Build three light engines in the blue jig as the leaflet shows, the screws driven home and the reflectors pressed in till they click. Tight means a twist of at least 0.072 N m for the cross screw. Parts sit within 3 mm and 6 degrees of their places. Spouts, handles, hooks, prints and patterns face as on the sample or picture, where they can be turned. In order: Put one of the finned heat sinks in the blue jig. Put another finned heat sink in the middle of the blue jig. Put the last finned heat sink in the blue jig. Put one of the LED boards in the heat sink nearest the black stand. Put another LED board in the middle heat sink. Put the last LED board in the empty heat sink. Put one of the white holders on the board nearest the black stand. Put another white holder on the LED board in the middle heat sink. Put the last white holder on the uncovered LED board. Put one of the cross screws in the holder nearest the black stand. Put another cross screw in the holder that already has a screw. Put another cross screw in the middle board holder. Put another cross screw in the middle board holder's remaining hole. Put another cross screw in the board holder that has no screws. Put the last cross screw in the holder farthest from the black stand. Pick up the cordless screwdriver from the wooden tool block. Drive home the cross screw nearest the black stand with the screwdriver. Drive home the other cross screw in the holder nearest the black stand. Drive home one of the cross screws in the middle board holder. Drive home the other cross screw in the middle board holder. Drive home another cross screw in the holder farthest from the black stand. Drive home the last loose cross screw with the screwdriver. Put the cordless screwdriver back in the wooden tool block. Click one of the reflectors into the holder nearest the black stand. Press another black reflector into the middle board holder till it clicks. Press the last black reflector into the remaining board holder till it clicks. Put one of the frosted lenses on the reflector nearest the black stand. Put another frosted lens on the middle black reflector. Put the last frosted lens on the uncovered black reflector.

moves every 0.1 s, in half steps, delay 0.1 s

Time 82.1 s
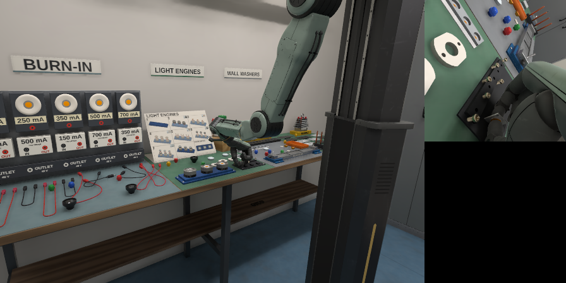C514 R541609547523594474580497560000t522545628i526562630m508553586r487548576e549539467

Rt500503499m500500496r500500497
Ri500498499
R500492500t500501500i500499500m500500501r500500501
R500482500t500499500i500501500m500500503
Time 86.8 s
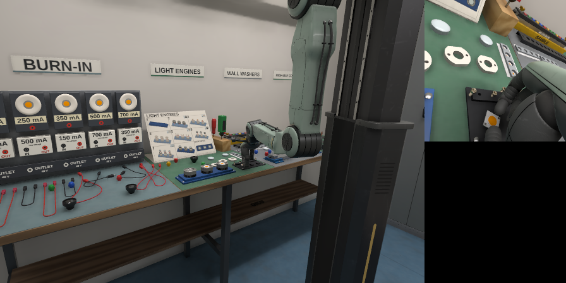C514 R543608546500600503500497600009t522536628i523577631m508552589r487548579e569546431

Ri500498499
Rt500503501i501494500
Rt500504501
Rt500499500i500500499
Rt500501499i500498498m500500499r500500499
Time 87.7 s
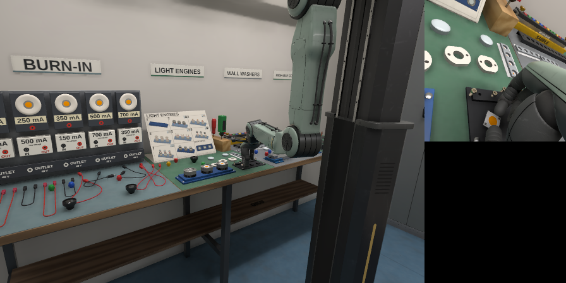C514 R543608546500600503500497600008t522537628i524575631m508553586r487548576e569546431

Rm500500496r500500497
Rm500500496r500501497
hold
R500496498
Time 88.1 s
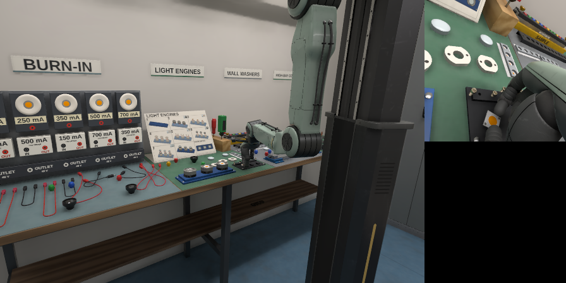C514 R543608546500600503500497600008t522537628i524575631m508553581r487549572e569546431

R496484496500498498500t500503500m500501499r500501499
R483468491500492496500
R468454482502488494500
R445452466501484490500
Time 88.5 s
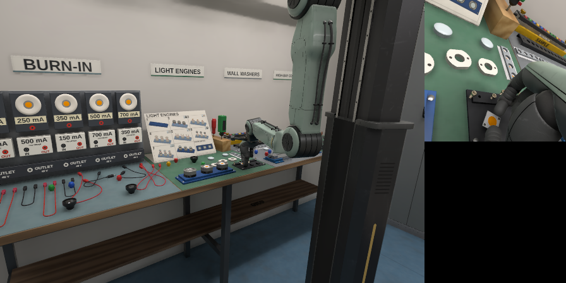C514 R542605545501600503498497600008t522536629i524574630m508553579r487550571e569546430

R424456456501480488500
R414464449503478488500
R409474447503478488500
R407484445503478488500
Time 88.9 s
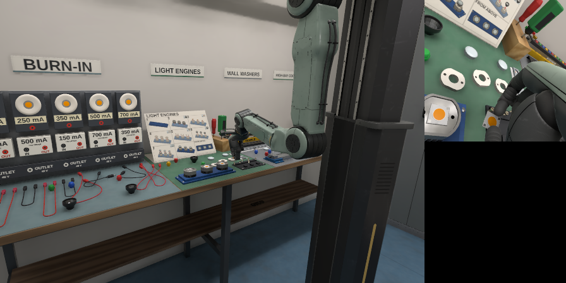C514 R527595537510599506484495599008t522536629i524574630m508554579r487550570e571546428

R407490443503478490500
R407494443503478490500
R405498445503478490500
R405504443503476490500
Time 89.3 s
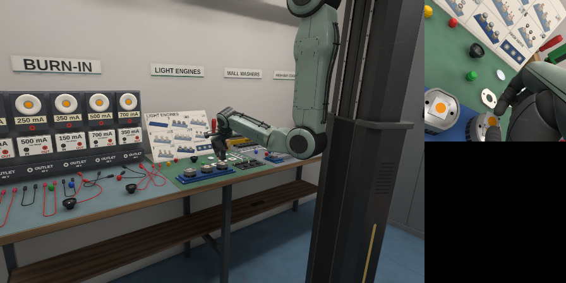C514 R507592525518598512467494594008t522536629i524574630m508554579r487550570e572546430

R405506443503476490500
R409510445505478492500
R414514449505480492500
R432516457504484494500t501504498i500498499
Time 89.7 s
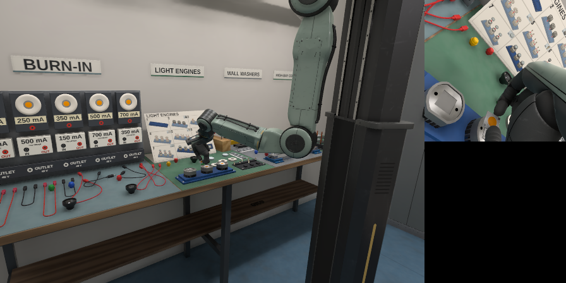C514 R487593513523595520451494587008t522536629i524574630m508554579r487550570e567546434

R452512472502488496500
R475508486
hold
hold
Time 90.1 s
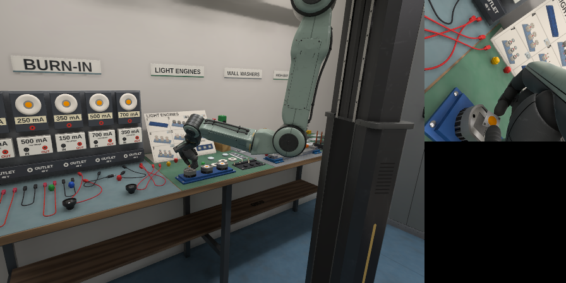C514 R476596506526594524444494582008t523537629i524574630m508554579r487550570e562546437

hold
hold
R500508498496504500500
R500516498492508499500
